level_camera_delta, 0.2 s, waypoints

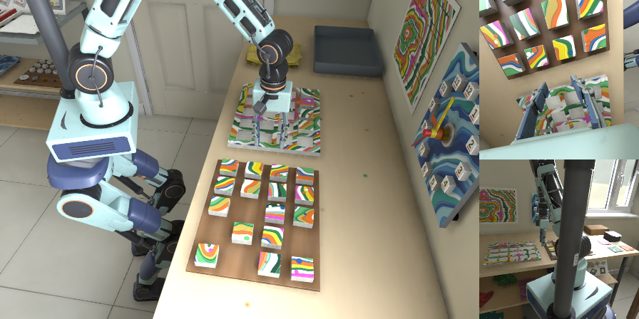R 83 633 718, 1 100 1, -98 1 18, 58. Camera 712, 0 70 71, 100 1 0

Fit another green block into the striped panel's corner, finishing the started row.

R457501457499501501500
